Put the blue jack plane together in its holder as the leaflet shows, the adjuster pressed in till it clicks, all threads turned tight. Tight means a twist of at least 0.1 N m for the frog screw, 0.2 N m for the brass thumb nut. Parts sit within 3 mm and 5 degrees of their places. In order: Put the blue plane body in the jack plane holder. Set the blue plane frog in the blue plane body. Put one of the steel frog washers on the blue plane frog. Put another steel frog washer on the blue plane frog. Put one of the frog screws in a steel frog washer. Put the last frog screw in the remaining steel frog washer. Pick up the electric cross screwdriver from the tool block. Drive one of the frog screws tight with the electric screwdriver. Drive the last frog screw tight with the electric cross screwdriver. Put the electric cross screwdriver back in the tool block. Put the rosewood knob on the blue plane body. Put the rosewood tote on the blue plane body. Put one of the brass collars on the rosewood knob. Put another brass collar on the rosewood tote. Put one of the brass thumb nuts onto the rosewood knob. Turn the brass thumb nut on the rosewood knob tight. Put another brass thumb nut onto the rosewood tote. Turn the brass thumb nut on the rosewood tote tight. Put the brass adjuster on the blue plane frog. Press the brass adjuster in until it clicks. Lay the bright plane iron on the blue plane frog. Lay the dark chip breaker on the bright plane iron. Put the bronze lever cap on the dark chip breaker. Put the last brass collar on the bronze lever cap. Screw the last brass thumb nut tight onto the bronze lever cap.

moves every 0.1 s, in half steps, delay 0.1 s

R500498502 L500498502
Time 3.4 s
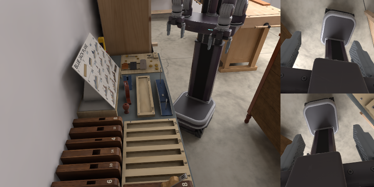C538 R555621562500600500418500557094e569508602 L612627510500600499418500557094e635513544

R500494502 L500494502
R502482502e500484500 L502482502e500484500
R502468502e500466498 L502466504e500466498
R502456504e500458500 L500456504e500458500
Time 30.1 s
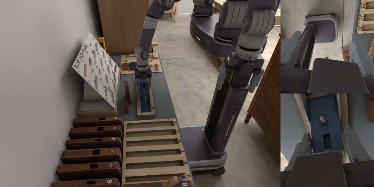C538 R497666472501600500400501496061e525548494 L580601379500600500402500522094e587485415

R504480504
R502460502
R502452502
R500450504
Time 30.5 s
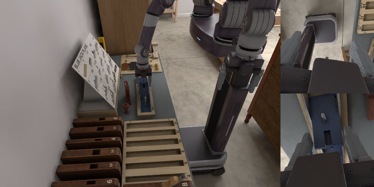C538 R497662472500600500400500496061e525544495 L580601379500600500402500522094e587485415

R500456516500502500500
R497462532500506500500
R496460555502516500500
R496456575502526500500
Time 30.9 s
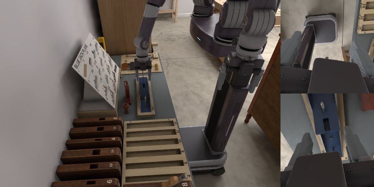C538 R497652476500600500400500498061e526535498 L580601379500600500402500522094e587485415

R497458585500542500500
R501464588500554500500
R503472586502560500500
R504480582502562498500
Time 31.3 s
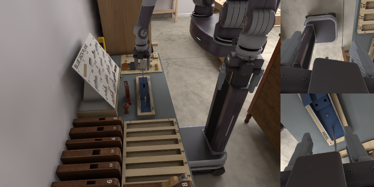C538 R496642496500600500406500533061e525522512 L580601379500600500402500522094e587485414

R506484580502564500500
R509488584502564500500
R511492583500564500500
R513496583500564500500
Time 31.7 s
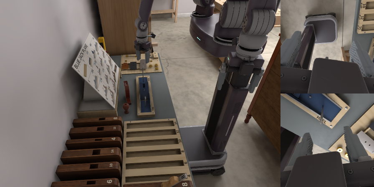C538 R496639513500600500432500573061e524518524 L580601379500600500402500522094e587485414

R513502585502564500500
R515506585502564500500
R515508583502564500500
R516512579502562500500
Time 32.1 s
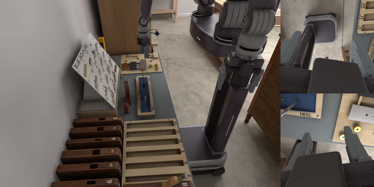C538 R499640529500600500469500595061e523517533 L580601379500600500402500522094e587485414

R514516579502562502500
R516520581502564500500
R516524579500564500500
R514526577500562502500
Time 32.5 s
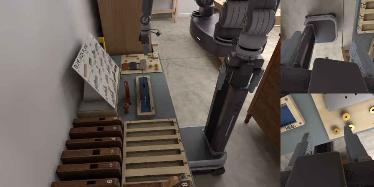C538 R502644549500600500523500597061e523521550 L580601379500600500402500522094e587485414

R516528575502562500500
R516530575502562500500
R514534575502564500500
R514538575502564500500
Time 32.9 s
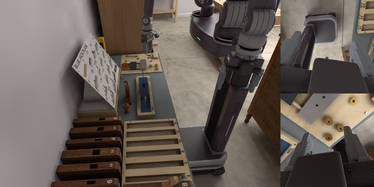C538 R505650563500600500561500580061e523525559 L580601380500600500402500522094e587485414

R514540573502564500500
R513542571502564502500
R512546575502560502500
R512550579500556500500
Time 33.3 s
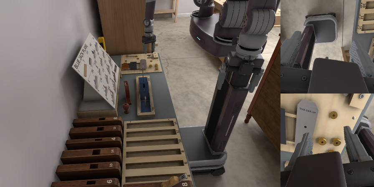C538 R507659580500600500591500541061e525534572 L580601380500600500402500522094e587485414

R510552577500546500500
R508550574502532502500
R506538558502518502500
R504524542502508500500
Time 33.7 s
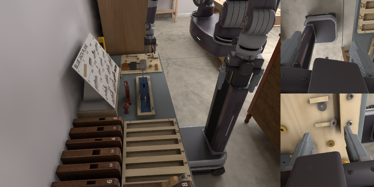C538 R510671598500600499600500506061e529549586 L580601380500600500402500522094e587485414

R502512524
hold
hold
hold
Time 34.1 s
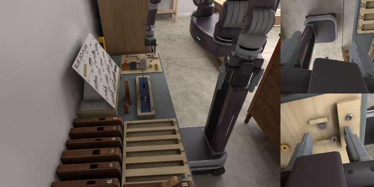C538 R510674602500600500600500504061e530551587 L580601380500600500402500522094e587485414

hold
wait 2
R500498498
hold
hold
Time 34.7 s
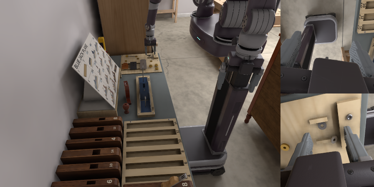C538 R510674602500600500600500504061e530551587 L580601380500600500402500522094e587485414

R502500500500500500466
R500504500
R496506502
R494506505
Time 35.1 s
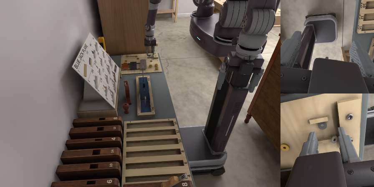C538 R509674602500600500600500504027e530552587 L580601380500600500402500522094e587485414

R496506504
R496508502
R494508503
R496508502
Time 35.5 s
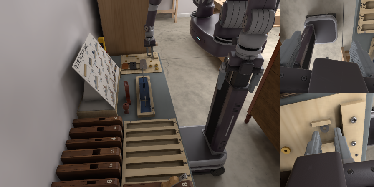C538 R508676603500600500600500504027e529555587 L580601380500600500402500522094e587485414

R500508502
R502506500
R502506500
R502506500
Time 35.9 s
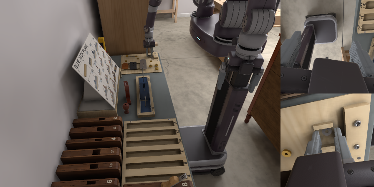C538 R508678603500600500600500504027e529557587 L580601380500600500402500522094e587485414

R502504500
R502504500
R500506500
R502498500
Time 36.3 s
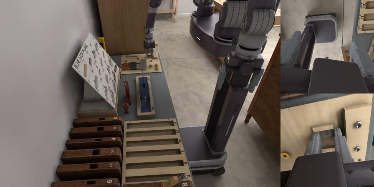C538 R508679603500600500600500504027e529558587 L580601380500600500402500522094e587485414

hold
hold
hold
hold
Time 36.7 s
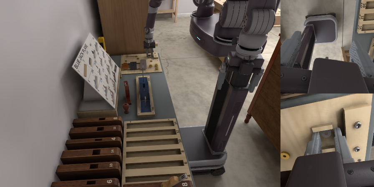C538 R508679603500600500600500504027e529557587 L580601380500600500402500522094e587485414

hold
R500498498
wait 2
R502498500
hold
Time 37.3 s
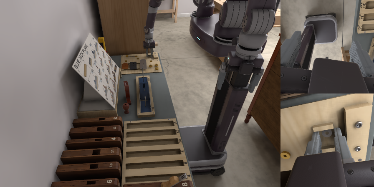C538 R508679603500600500600500504027e529557587 L580601380500600500402500522094e587485414

hold
R502498500500500500496
hold
R500498500500500500496
hold
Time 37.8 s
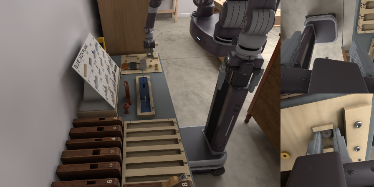C538 R508679603500600500600500504019e529557587 L580601380500600500402500522094e587485414

R502498500500500500496
hold
R502498500500500502496
hold
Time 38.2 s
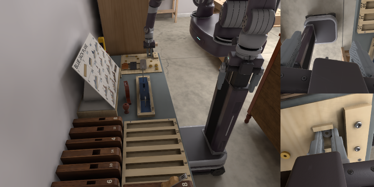C538 R508679603500600500600500504017e529557587 L580601380500600500402500522094e587485414

R502500500500500500500
hold
R500498498
hold
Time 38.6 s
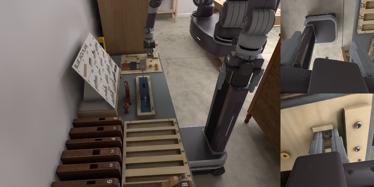C538 R508679603500600500600500504017e530557587 L580601380500600500402500522094e587485414

hold
R502478498
R501456494
R498438480500496500500
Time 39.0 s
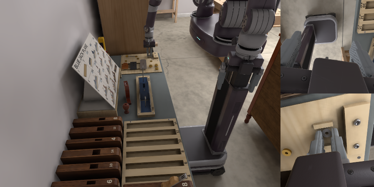C538 R508675603500600500600500504017e529552587 L580601380500600500402500522094e587485414

R494424464500490500500
R494422446498484498500
R495424430498478498500
R498434422498472498500
